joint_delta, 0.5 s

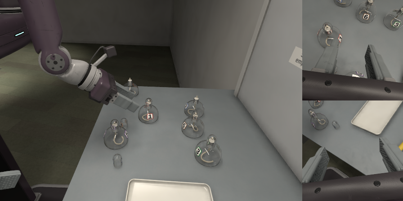R joints 61 48 26 113 81 54 -3, 331 -309 158, 59 57 -57, 65 -76 -8, 94. L joints -44 31 64 74 70 -47 167, 455 16 129, 74 23 -63, 29 -96 -1, 50. Torso joints 870. Camera 512 -432 423, 0 84 -54, 100 2 3

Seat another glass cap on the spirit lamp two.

R500499500500501500499500 L337586441441619486455500
